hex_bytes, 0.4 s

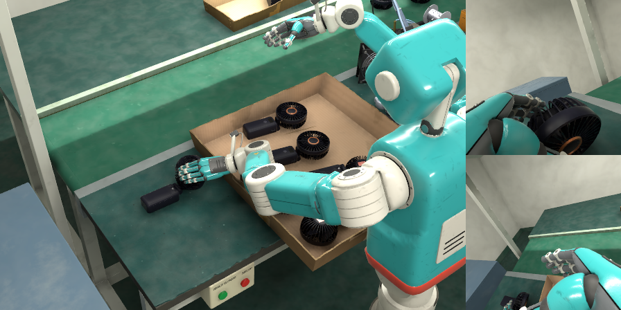R 84 730 1163, -74 36 -57, -52 24 82, 62, tips 10 -5 82, 14 67 83, 3 67 83, -8 67 80, -19 67 69. L -103 1014 1067, -65 68 34, 74 45 51, 61, tips 10 5 82, 14 -66 83, 3 -67 83, -8 -67 80, -19 -67 69. Camera 1083, -1 67 74, 100 1 0

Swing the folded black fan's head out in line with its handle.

8008008008008008000798008008008008008008008008008008008008008008008028038198008008004B38017B78037FF86780180085880080185980080C84781A
